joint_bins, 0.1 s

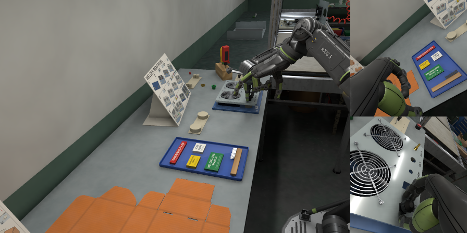R joints 86 37 -98 89 70 -112 151, 496 -282 69, 0 1 -100, -18 -98 -1, 36, tips 14 21 124, 24 72 125, 6 73 125, -10 40 60, -22 40 54. L joints 126 69 -90 123 90 -89 54, 404 266 329, -1 -1 -100, -100 1 1, 61, tips 14 -6 125, 19 -31 88, 4 -132 119, -9 -33 68, -19 -34 62. Torso joints 429. Base. Camera 374 1095 690, 33 -82 -47, -94 -34 -7

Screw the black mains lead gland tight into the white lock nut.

132 128 123 128 131 130 129 87 128 128 128 128 128 128 128 128 128 128 128 128 128 128 129 128 128 128 128 128 128 128 162 128 128 128 128 128 128 128 128 128 128 128 128 128 128 128 127 128 128 128
